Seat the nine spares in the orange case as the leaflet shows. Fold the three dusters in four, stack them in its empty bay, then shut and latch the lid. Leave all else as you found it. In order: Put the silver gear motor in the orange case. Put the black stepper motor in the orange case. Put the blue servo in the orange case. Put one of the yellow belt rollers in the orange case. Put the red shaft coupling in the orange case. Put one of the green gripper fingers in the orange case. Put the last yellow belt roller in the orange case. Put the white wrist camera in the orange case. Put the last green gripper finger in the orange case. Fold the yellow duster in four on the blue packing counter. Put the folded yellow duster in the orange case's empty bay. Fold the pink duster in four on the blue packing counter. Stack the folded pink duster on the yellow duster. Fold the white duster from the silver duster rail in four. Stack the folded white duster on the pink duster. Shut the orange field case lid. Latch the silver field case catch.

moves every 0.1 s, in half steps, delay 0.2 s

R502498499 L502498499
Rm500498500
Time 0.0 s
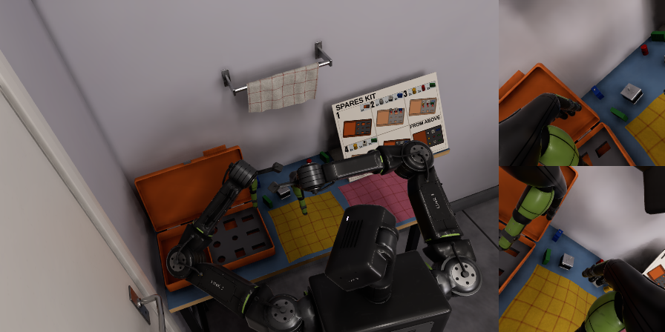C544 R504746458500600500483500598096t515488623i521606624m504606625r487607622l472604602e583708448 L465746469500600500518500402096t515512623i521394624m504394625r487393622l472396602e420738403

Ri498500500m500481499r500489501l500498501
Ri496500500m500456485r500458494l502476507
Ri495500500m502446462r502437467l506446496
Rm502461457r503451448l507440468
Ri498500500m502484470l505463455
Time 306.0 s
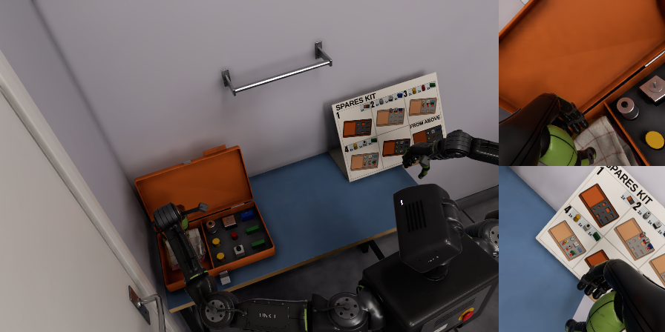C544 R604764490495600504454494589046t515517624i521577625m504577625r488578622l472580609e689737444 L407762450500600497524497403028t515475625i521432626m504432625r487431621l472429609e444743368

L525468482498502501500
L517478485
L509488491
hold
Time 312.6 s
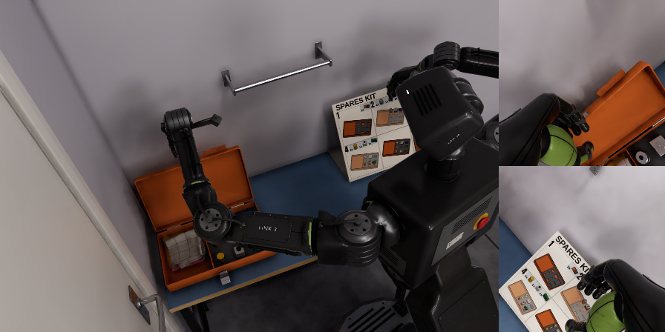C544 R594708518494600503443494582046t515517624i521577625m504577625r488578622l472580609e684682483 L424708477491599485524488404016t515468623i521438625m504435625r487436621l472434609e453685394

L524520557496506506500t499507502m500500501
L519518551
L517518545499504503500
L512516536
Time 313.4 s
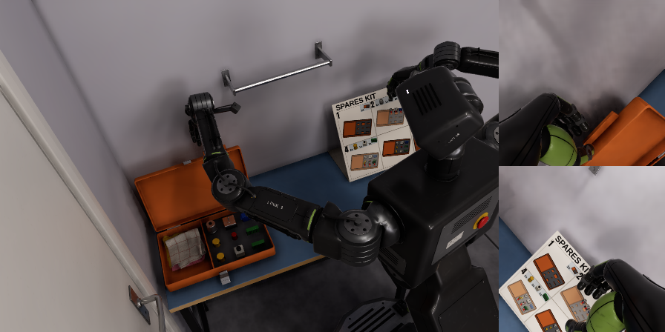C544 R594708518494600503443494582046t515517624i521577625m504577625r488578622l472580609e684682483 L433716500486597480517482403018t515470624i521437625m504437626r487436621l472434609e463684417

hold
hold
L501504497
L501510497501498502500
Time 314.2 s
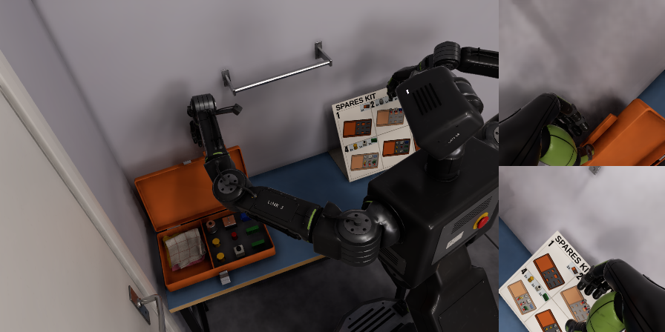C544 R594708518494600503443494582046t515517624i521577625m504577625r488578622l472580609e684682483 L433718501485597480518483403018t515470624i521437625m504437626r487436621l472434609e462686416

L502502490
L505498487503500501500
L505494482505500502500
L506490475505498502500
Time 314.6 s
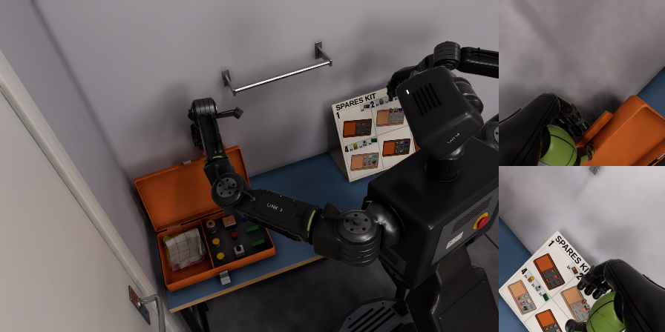C544 R594708518494600503443494582046t515517624i521577625m504577625r488578622l472580609e684682483 L433721500485597480519483403018t515470624i521437625m504437626r487436621l472434609e461687415

L509490467508498503500i500501500
L510490460511498504500
L512490455511498504500i500502500
L513490452511496504500
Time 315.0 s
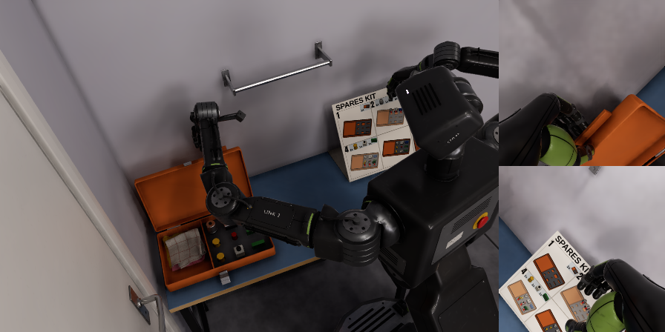C544 R594708518494600503443494582046t515517624i521577625m504577625r488578622l472580609e684682483 L434720496483597483520486403019t515470624i521436625m504436626r487436621l472434609e458689407

L513494448513496505500e479506432
L515496442515496504500e482506423
L518498439515496504500
L518500439516496506500
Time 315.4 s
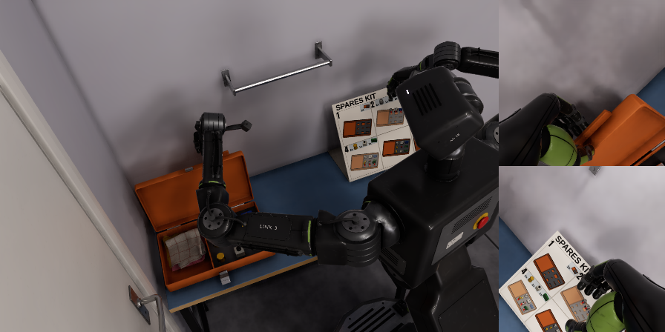C544 R594708518494600503443494582046t515517624i521577625m504577625r488578622l472580609e684682483 L437718486479597492522497403019t515470624i521436626m504436626r487436621l472434609e453691393

L517504437516496506500
L518508439515496504500
L518512439517496503500
L517514441517496503500
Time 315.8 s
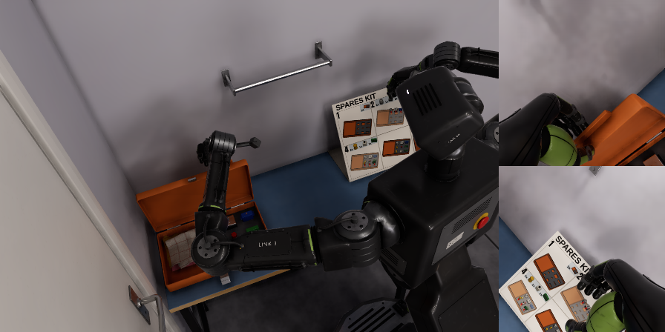C544 R594708518494600503443494582046t515517624i521577625m504577625r488578622l472580609e684682483 L441719473474597504525510404019t515470624i521437626m504436626r487436621l472434609e451693375

L515518442515496504500
L515520447515496504500i500499500
L514522449515496504500
L516522453514496502500
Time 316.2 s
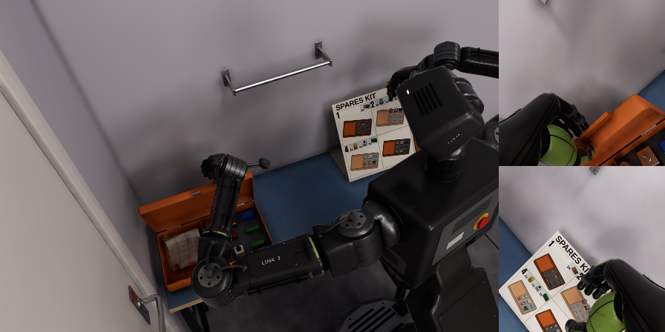C544 R594708518494600503443494582046t515517624i521577625m504577625r488578622l472580609e684682483 L444722461471595515528523407018t515470624i521437625m504436626r487436621l472434609e452694357

L515522456514498502500t500499500
L512524459512498503500
L510522464512498501500
L509518472509498500500
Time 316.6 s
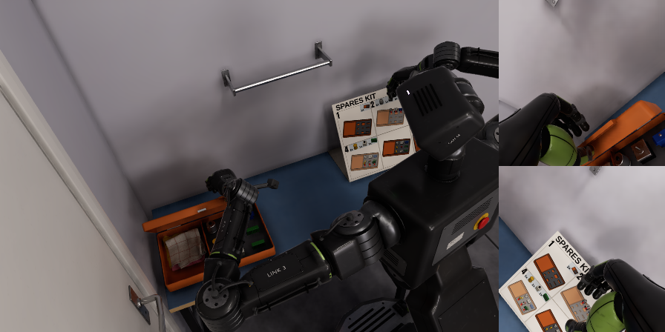C544 R594708518494600503443494582046t515517624i521577625m504577625r488578622l472580609e683682483 L447727452468591524530534411019t515471625i521436626m504436626r487436621l472434609e457691343

L508514479507498501500
L505510487
L504504494502500499500t500498500
hold
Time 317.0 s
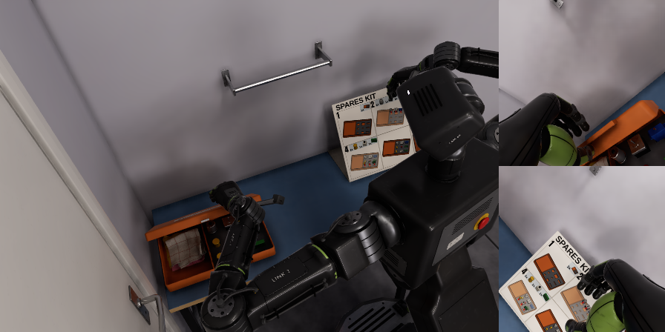C544 R594708518494600503443494582046t515517624i521577625m504577625r488578622l472580609e683682483 L449731446466589530531541414019t515471625i521436626m504436626r487436621l472434609e460687336

Lt501498499
hold
Lt501498499
hold
L503500496
L504504489503498501500
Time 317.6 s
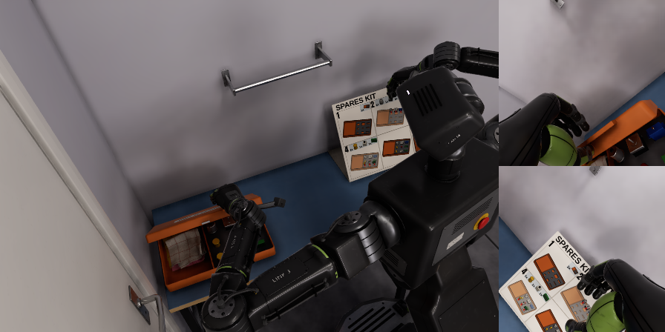C544 R594708518494600503443494582046t515517624i521577625m504577625r488578622l472580609e683682483 L449732445466589531531541414019t515470624i521436626m504436626r487436621l472434609e461687335

L505512482504498500500
L507520477507498501500
L507526472510496502500t500498500
L508530470512496501500
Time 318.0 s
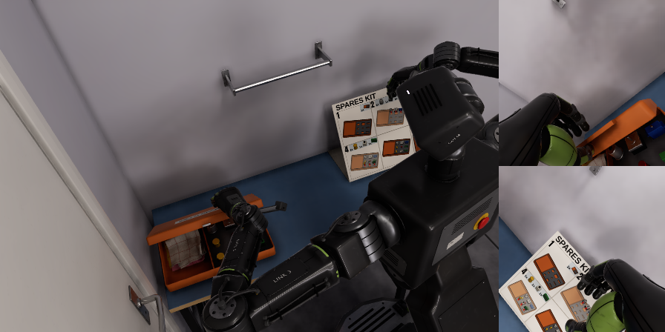C544 R594708518494600503443494582046t515517624i521577625m504577625r488578622l472580609e683682483 L449734443466588533531544416018t515470624i521436626m504436626r487436621l472434609e462686333

L508532470512498501500
L508532474512498501500
L508534474512498501500
L506534475512498501500t500499500
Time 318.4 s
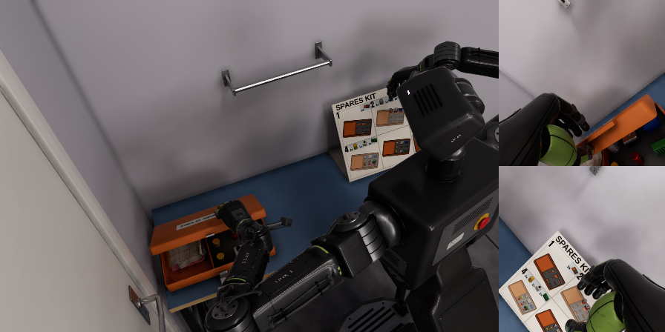C544 R594708518494600503443494582046t515517624i521577625m504577625r488578622l472580609e683682483 L451741437463584539533551421018t515469624i521436626m504436626r487436621l472434609e464683329

L505536478513498500500
L506536480513498500500
L507536481512498501500
L505536482512498501500
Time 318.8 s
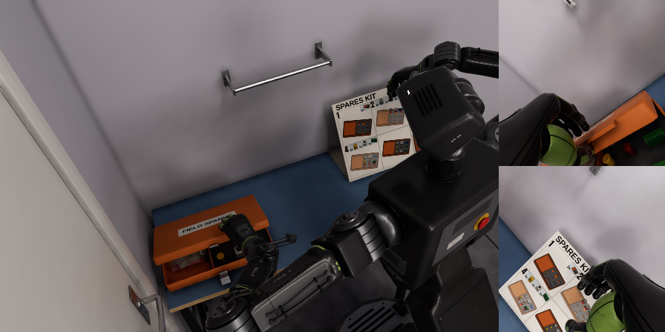C544 R594708518494600503443494582046t515517624i521577625m504577625r488578622l472580609e683682483 L452748432462580547533559426018t515470625i521436626m504436626r487436621l472434609e465684329

L503538483512498501500t500498500
L504538485513498500500
L505538487512498501500
L504536489511498499500t499498499
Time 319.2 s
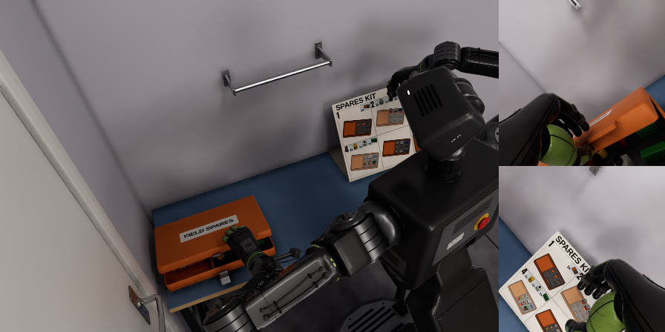C544 R594708518494600503443494582046t515517624i521577625m504577625r488578622l472580609e683682483 L453757429461575553534566433019t515470625i521436626m504436626r487436621l472434609e463687331

L502534490511500499500
L503530492509500500500
L502528495507498501500t500498499
L500524496507498501500
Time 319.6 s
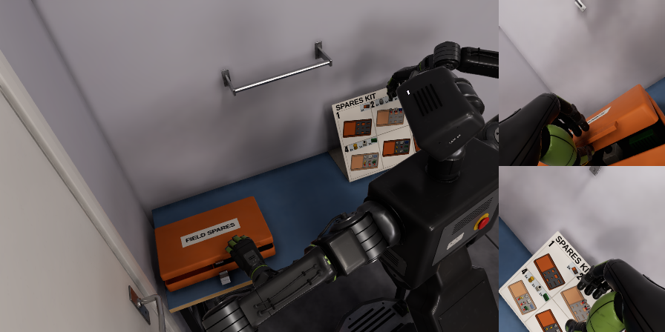C544 R594708518494600503443494582046t515517624i521577625m504577625r488578622l472580609e683682483 L454764427460570559534571439019t515470624i521436626m504436626r487436621l472434609e461693335

L500518496506500499500
L503514496504500500500
L501512497504500500500
L502510499
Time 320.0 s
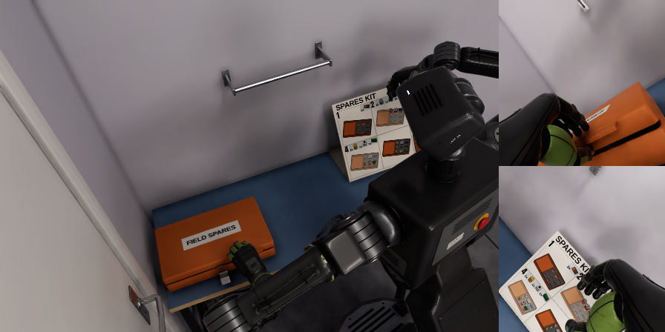C544 R594708518494600503443494582046t515517624i521577625m504577625r488578622l472580609e683682483 L454769426460567563534574443019t515470624i521436626m504436626r487436621l472434609e460698338

L502506499
L501504497502498499500
L499502498t500501501
L500502500500500500500
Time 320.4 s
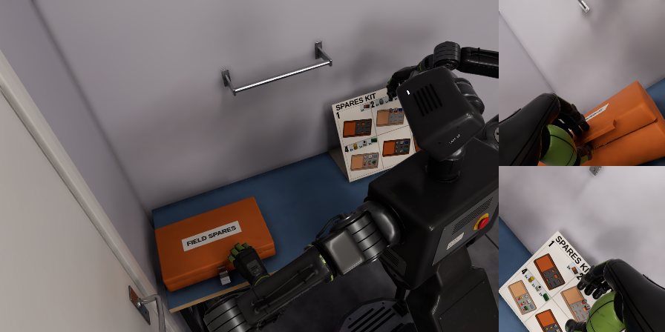C544 R594708518494600503443494582046t515517624i521577625m504577625r488578622l472580609e683682483 L454771426460565564534576444017t515469624i521436626m504436626r487436621l472434609e459700340

hold
hold
L499500494501500502500t500506500i500495500m500495500r500494500l500495500
L496500486500498504500t500518500i500483500m500484499r500487500l499483500
L492498477502498508500t500528500i500472500m500470499r500472500l498474499
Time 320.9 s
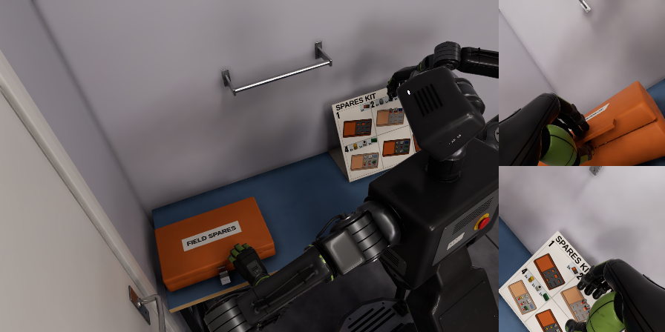C544 R594708518494600503443494582046t515517624i521577625m504577625r488578622l472580609e683682483 L454771426459565564534576445019t515470625i521436626m504436626r487436621l472433609e459701340

L490498469502498510500t500524500i500476500m500477500r500476500l500479498
L483502464501496513500m500487500l502489497
L475508461502494514500r500494500l502496498e497500504
L467512462502496514500r500498500
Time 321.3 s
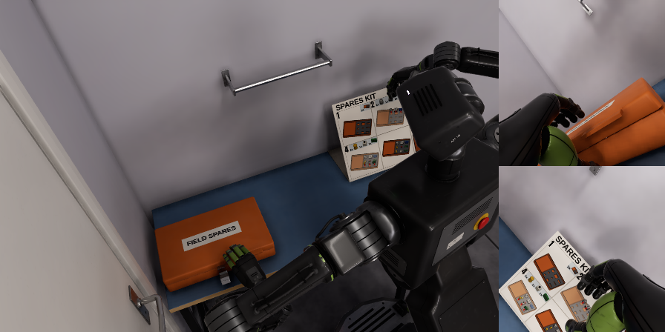C544 R594708518494600503443494582046t515517624i521577625m504577625r488578622l472580609e683682483 L452772420454561564530579446075t514498625i521408626m504408625r487408622l471406608e460700339

L463512469502496514500
L461512472501494513500l499497499
L458508482501496513500
L464504488501498511500
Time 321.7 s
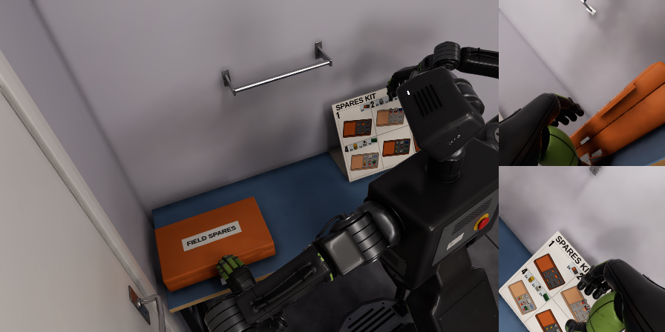C544 R594708518494600503443494582046t515517624i521577625m504577625r488578622l472580609e683682483 L445774413447556564524582448080t514501625i521406626m504406625r487405622l473407608e459701340

L474502492501498506500
hold
L497500499
hold
